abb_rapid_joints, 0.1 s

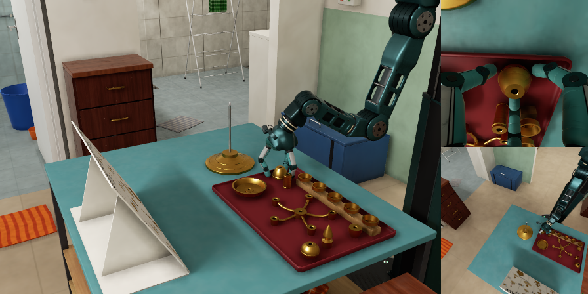R joints -14 12 109 -13 -82 -162, 487 78 21, 0 0 -100, -99 10 0, 59, tips 0 -38 152, 33 19 152, -33 19 152. Torso joints 688. Base. Camera 809 1338 677, -9 -91 -40, -99 11 -1
MoveAbsJ [-14.2,11.6,108.6,-12.8,-82.0,-162.4], vmax, fine, tool0;
g_MoveTo 59.5;
Set_thumb [0.0,-38.4,152.4];
Set_index [32.8,18.9,152.2];
Set_middle [-32.8,18.9,152.3];
Set_torso [688.2];
Set_base [0.0,0.0,0.0];

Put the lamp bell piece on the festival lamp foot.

MoveAbsJ [-14.2,11.5,108.6,-12.8,-81.9,-162.3], vmax, fine, tool0;
g_MoveTo 54.6;
Set_thumb [0.0,-33.4,152.4];
Set_index [28.8,17.0,152.2];
Set_middle [-28.8,16.9,152.3];
